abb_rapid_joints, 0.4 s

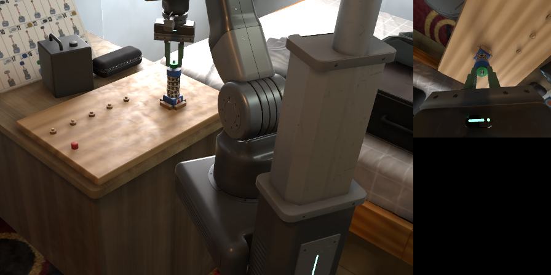R joints -6 42 87 0 51 -148, 563 -10 163, 0 0 -100, 43 90 0, 23. Torso joints 453. Base. Camera -689 450 797, 75 -35 -55, -38 -92 6
MoveAbsJ [-6.4,42.0,87.0,-0.3,51.2,-148.1], vmax, fine, tool0;
g_MoveTo 23.5;
Set_torso [453.3];
Set_base [0.0,0.0,0.0];

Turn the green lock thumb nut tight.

MoveAbsJ [-6.4,41.9,87.1,-0.1,51.3,-137.2], vmax, fine, tool0;
g_MoveTo 0.3;
Set_base [0.0,-0.1,0.0];
